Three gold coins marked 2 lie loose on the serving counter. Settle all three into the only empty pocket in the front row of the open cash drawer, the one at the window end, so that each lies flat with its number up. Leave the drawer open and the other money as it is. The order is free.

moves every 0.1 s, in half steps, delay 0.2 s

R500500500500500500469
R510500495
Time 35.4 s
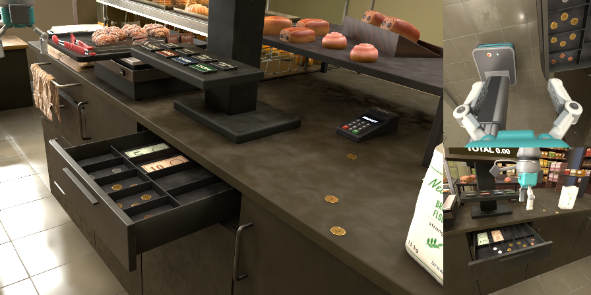C525 R402557475501600500587500549070e402509450

R527500490500504502500
R550500482502506502500
R570500476504510502500
R585500467504514502500
R595500464506518501500
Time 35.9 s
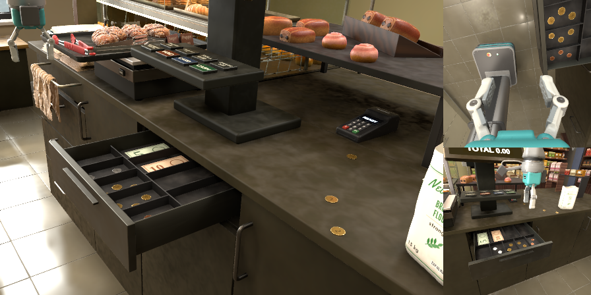C525 R412557471499600501589500545044e411509446

R600500462508520501500
R600498462508522503500
R602498462508526503500
R601498464508528501500
R601498464508528501500
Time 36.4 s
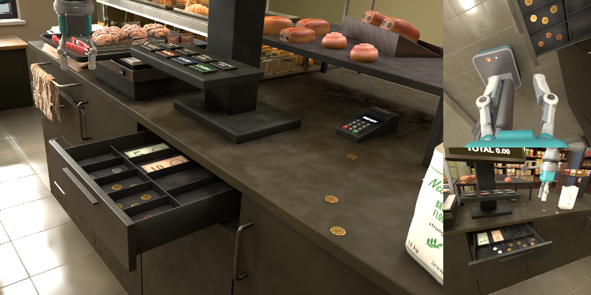C525 R439557461497600508596500526038e434509433

R599498464510528501500
R600498462510530501500
R600496462510530499500
R597496464510530497500
R597496464510530497500
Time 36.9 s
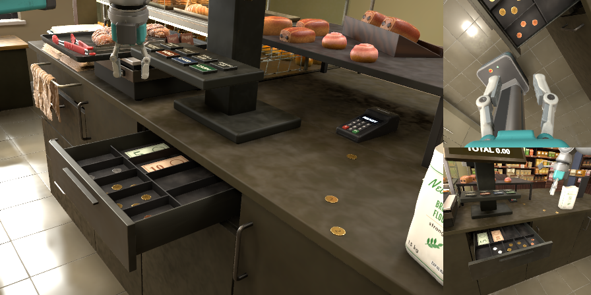C525 R467557450499598518600501499038e456509420

R600496462508530499500
R600496462508528499500
R601496464508528497500
R602496462508528495500
R602496462508524495500
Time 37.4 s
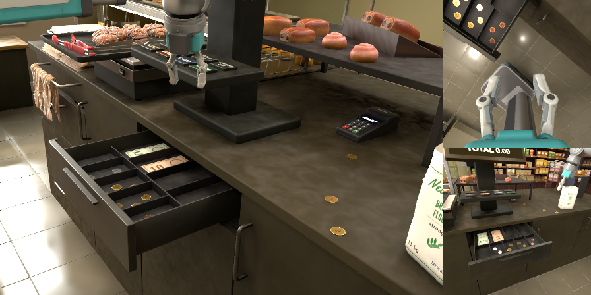C525 R491556441506597525597501475038e472509410

R602496462506522497500
R595496466506520497500
R585496469504516496500
R570498474502512496500
R556498481502508498500
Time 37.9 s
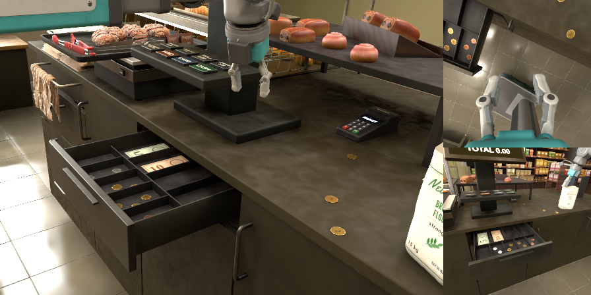C525 R520555430515594530588501453038e495509398

R537498487
R523500492500502498500
R512500497
R504500498
hold
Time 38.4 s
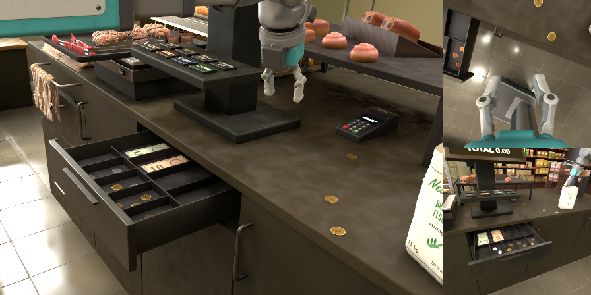C525 R530554426518594530587500450038e502509396

hold
hold
R500502502
R500510500e500510500
R500518500e500518500
R500528500e500528500
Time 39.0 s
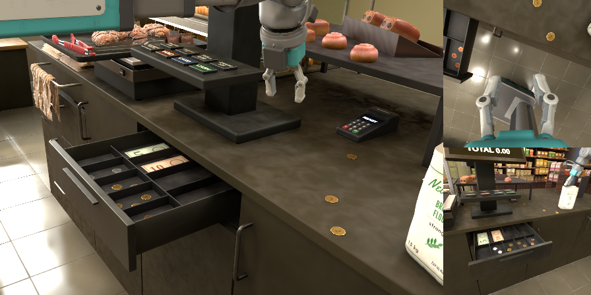C525 R530554426518594530587500450038e502509396

R500536500e500536500
R500544500e502540502
R500550500e502542504
R500556500e504544504
R500556500e504544504
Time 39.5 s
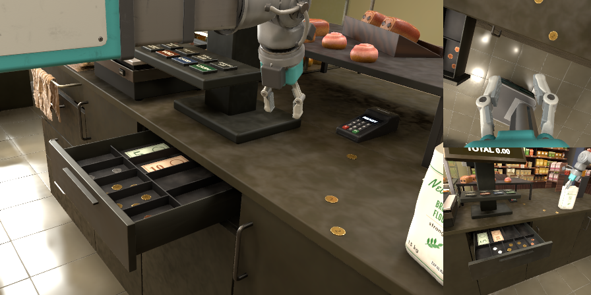C525 R530564426518594530587500450038e502520396

R500556500e502544502
R500554500e500542502
R500554500e500544500
R500556500e500542502
R500556500e500544502
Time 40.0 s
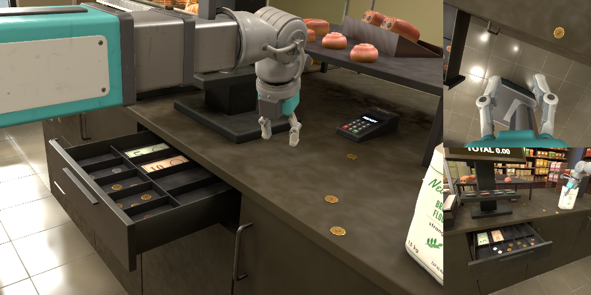C525 R530577426517594529587500450038e503532396

R500556500e500544502
R500556500e500544502
R500556500e500544500
R500554500e500544500
R500554500e500544500
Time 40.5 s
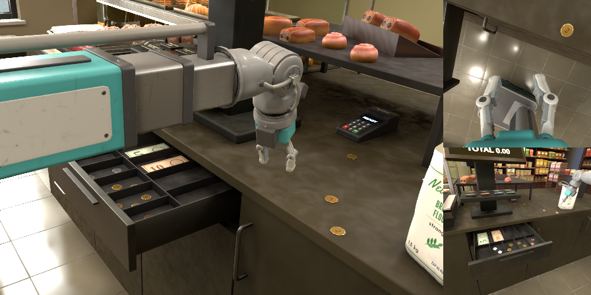C525 R530589426517594529587500450038e503545396

R500556500e500542502
R500554500e500544502
R500554500e500542500
R498554500e500542502
R500554500e500544502
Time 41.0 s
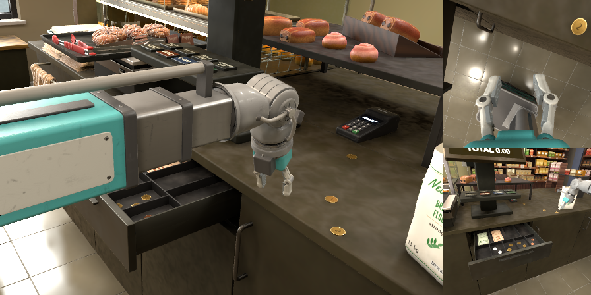C525 R530602426517594529587500450038e503557396

R500554500e502544502
R500554500e500542502
R500548500e500542500
R500540500e498542496
R500528500e498530498
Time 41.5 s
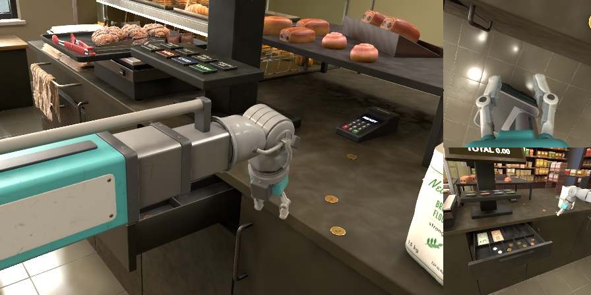C525 R530614426517594529587500450038e503570396

R500514500e500516500
R500504500
hold
hold
hold
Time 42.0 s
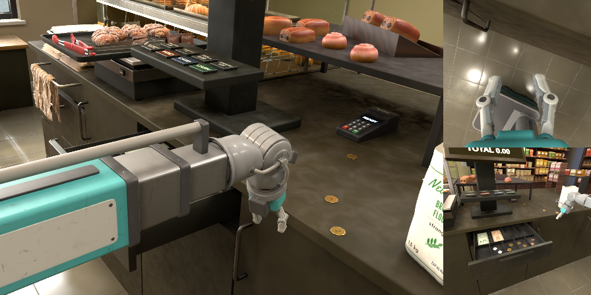C525 R530619426518594530587500450038e502574396

R514500499502502500500
R530498499504502498500
R547492496508500495500
R557488495513502491500
R569490494513502493500
R577494492508502495500
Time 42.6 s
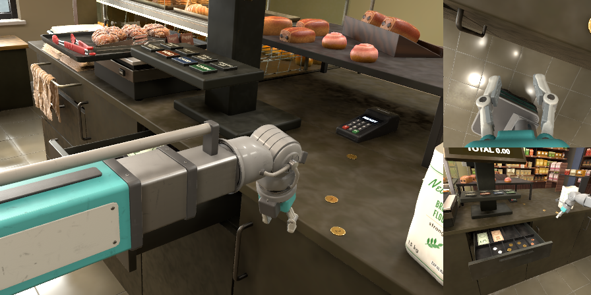C525 R538618425520592535586500449038e509574393

R575498494
R564498497500502500500
R552500496
R538500497
R524500498
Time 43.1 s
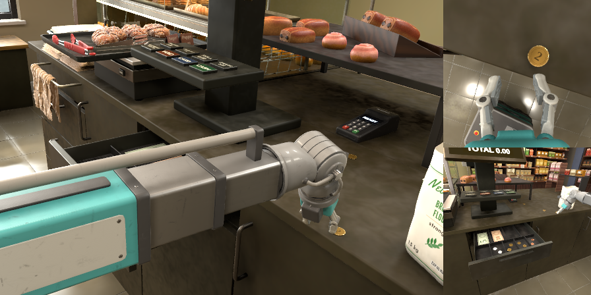C525 R557617424524589539585500447038e526574392

R514500499
R506500499
hold
hold
hold
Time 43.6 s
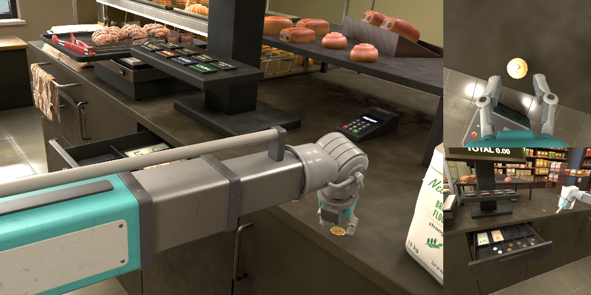C525 R562617423524589539585500447038e529574392

R505506508492502503500
R511512517485502509500
R512514521481500512500
R509514515481500512500
R505508508485500509500
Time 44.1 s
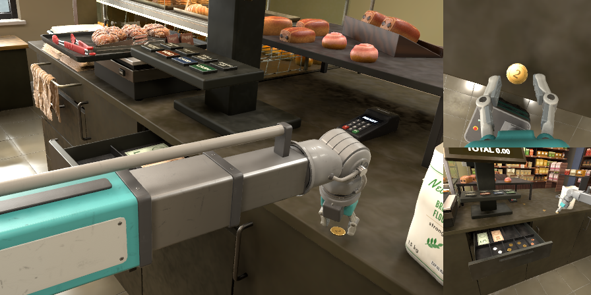C525 R564619426519594530585500447038e534574398

R502504504492500505486
R502502502
R502500502
R500500502
R498500500
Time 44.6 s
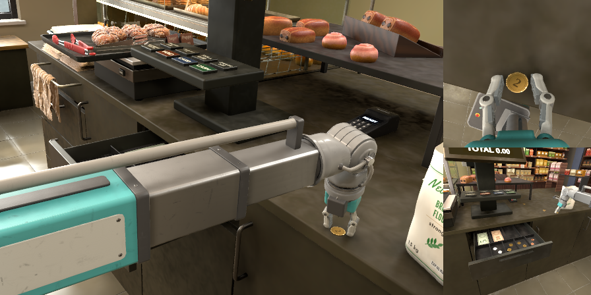C525 R565621427514596523585500447029e537574403

R498500498500500500496
R498498496502500498495
R498494496510500495500
R497488494517500489500
R495484492521500486500
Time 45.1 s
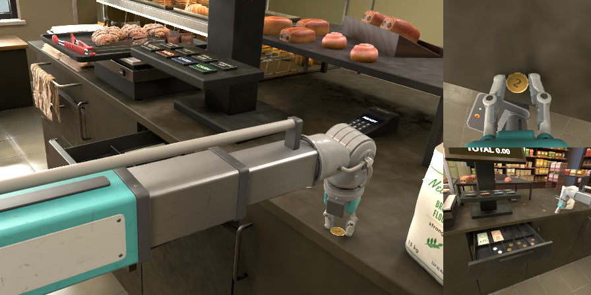C525 R564620427516595526585500447027e536574401

R493482491521500488500
R497488494513500493500
hold
hold
hold
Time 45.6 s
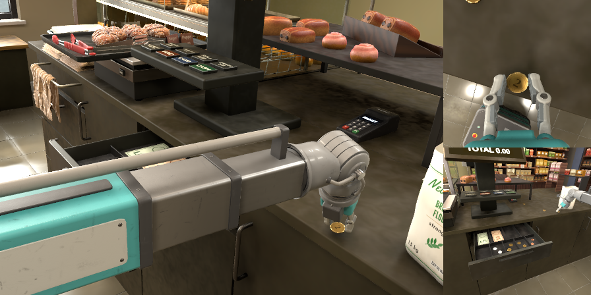C525 R563617425524589539585500447027e530574394

R485500511
R468500523500498500500
R453498538500494500500
R440498547500490500500
R429500556500488500500
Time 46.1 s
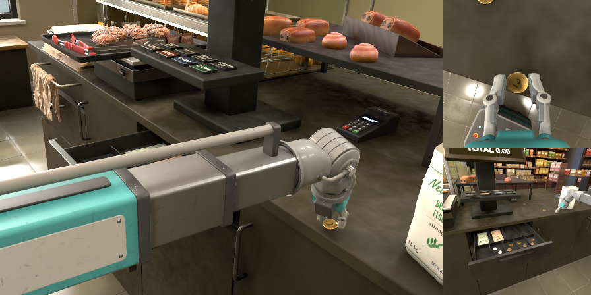C525 R557617430523589539586500449027e525574397

R421500562500486500500
R418500563500484500500
R416500563502482500500
R416500563502480500500
R416500563500478500500
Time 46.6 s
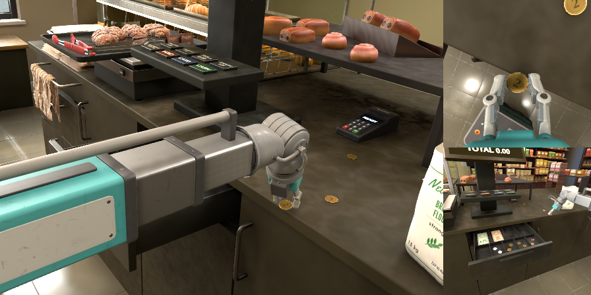C525 R536617447518589542592500461027e509574410

R418500563500476502500
R418500563500474502500
R418500563500474502500
R418502563498474500500
R420504564494474501500
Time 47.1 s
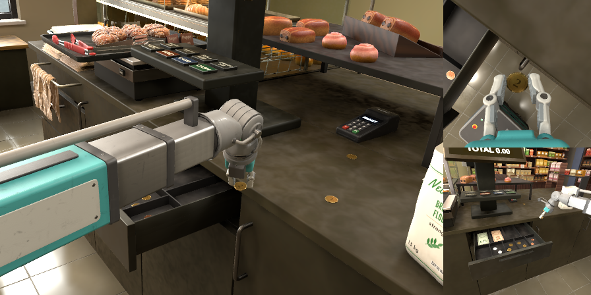C525 R515617463509589544598500480027e496574421

R420506564492474501500
R423506562490474501500
R421506562488474501500
R423506562488474499500
R423508562488474499500
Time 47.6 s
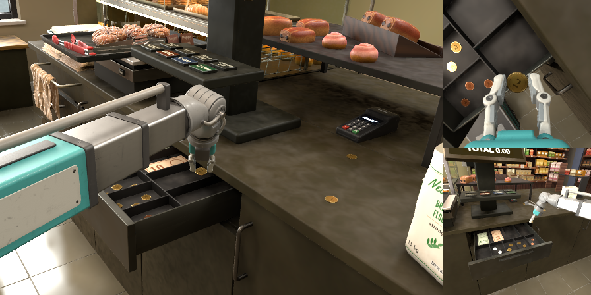C525 R491619482497593537600500507027e480574443

R421506562490474499500
R420504564492474499500
R419502561494476498500
R419502561496476498500
R419500561498476500500
